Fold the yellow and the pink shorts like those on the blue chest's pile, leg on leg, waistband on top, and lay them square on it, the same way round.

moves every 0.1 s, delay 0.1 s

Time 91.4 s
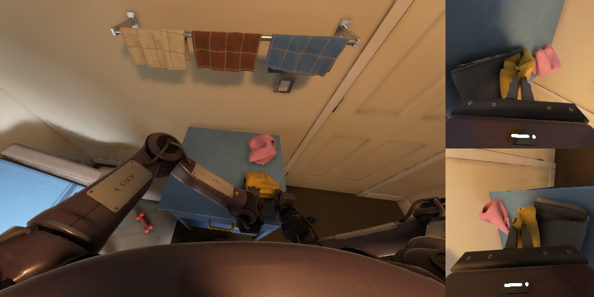C553 R558669313509560580492580441009e613586263 L531669316527560576507420560006e456580303

R498505490502500500500e496510495 L498505490502500500500
R499505490502500500500e497509494 L498504490502500500500
R498504490e497509494 L498504490
R498503491501500499500e498508494 L498504491501500500500
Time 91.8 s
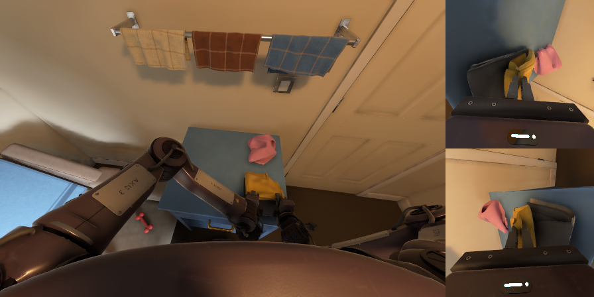C553 R558672309509558581492582443009e612590261 L531671312527558577507419558006e458582301

R498503492e498507493 L498504491501500500500
R498503492501501500500e498506493 L498503492501500500500
R499502492e499505493 L498502492501500500500
R498502492501500500500e500504493 L498502492
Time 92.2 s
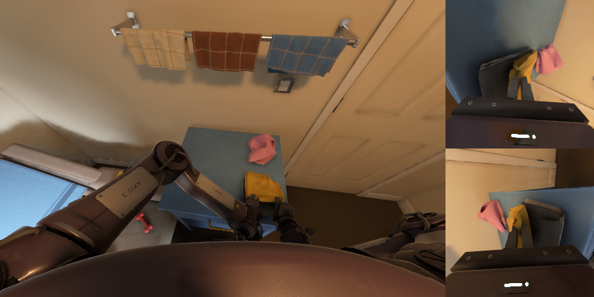C553 R557673306510557582492582444009e611593258 L530673309527557578507418557006e459584300

R498502492e500503493 L499502493
R499501494e500502494 L499501494
hold
R499500498
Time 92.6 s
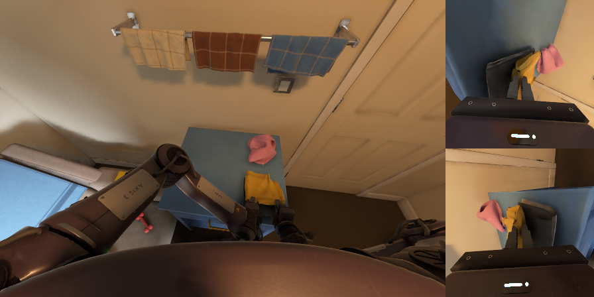C553 R557674304509556582492583444009e610595255 L530674307527557578507418557006e459586299

hold
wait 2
R498499497 L498500497501500499500
R497500495500500499500e501502495 L497501494
R497500494e501503492 L497501493
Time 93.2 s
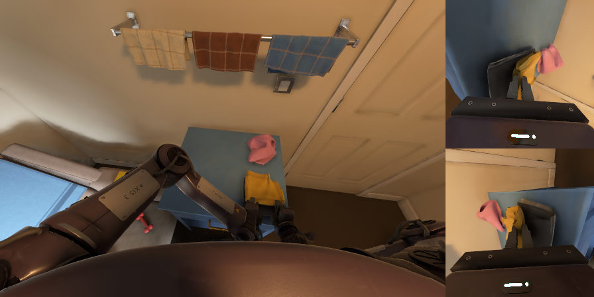C553 R557674303510557582493582444009e610596254 L530674306527556578507418557006e460586299

R496501492e500504492 L497500492
R496501492e500503493 L496501492
R497501492500500500500e500503492 L496501492
R497501492e500503491 L496501492
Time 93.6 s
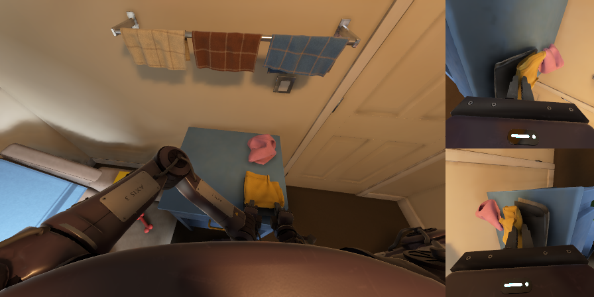C553 R556675300510557582493582444009e610597251 L529675303527556578507418557006e459587298

R496501492e500503490 L496501492
R497500493e499502492 L497501493
R497500494e500502494 L497500494
R498500497
